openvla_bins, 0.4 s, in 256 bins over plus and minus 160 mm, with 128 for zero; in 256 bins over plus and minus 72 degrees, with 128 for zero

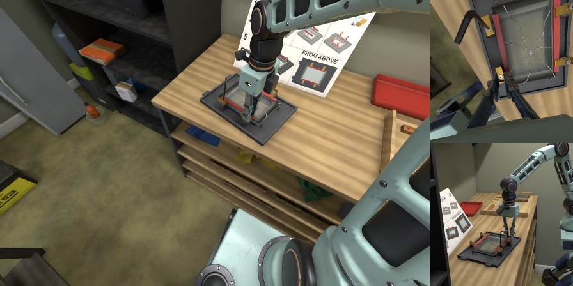R 116 -98 587, 1 53 85, 66 -64 40, 15. Base. Head 30 58. Camera 1393, 0 -53 -85

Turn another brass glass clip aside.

128 128 128 128 126 126 54 128 128 128 128 128
